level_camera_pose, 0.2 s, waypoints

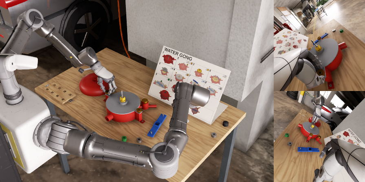R 163 1098 1180, 0 100 0, -43 0 90, 24, tips 15 23 122, 17 78 124, 7 47 80, -11 44 72. L -209 1191 1513, 1 100 1, -91 0 42, 18, tips 16 -33 134, 25 -66 135, 7 -68 135, -11 -46 60. Base. Camera 1273, -2 62 78, 100 3 0
R541775545500600500457500590024t500500500i500500500m500500500r500500500 L448798628501600501409500542018t500500500i500500500m500500500r500500500 B500500500

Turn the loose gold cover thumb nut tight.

R541775545499600500457500590024t499500500 L449798629500600500474500597003t501480494i498509497m500510496
